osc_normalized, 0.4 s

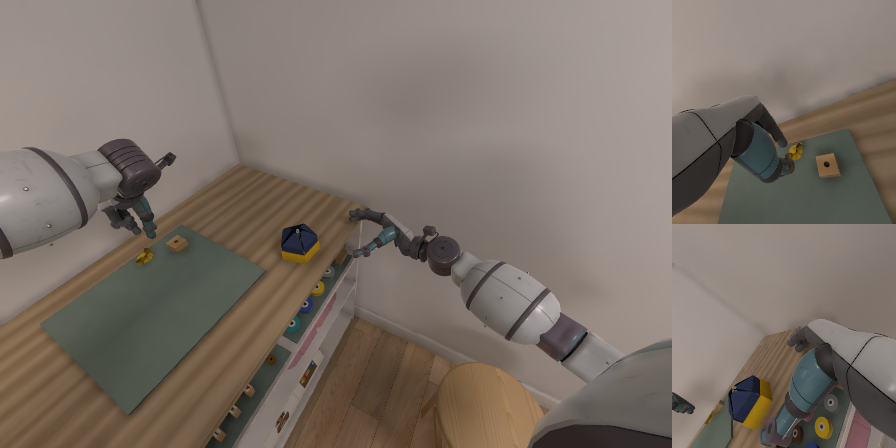R 684 -316 874, 37 91 -18, 92 -39 -6, 119, tips 21 -24 146, 30 141 147, 6 140 149. L 859 221 942, -1 -1 -100, -62 -79 1, 12, tips 21 -35 153, 23 -80 155, 9 -54 92. Base. Head -24 44. Camera 181 -34 1465, 66 -29 -69, -41 -91 0

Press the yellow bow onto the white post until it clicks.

[0.000, 0.000, 0.000, 0.000, 0.000, 0.000, -1.00, 0.000, 0.000, 0.000, 0.000, 0.000, 0.000, 0.000, 0.000, 0.000, 0.095, 0.219, -0.271, 0.003, -0.001, 0.311, 0.77, 0.000, 0.000, 0.000, 0.000, 0.000, 0.000, 0.000, 0.000, 0.000, 0.000, 0.000, 0.000, 0.000, 0.000]
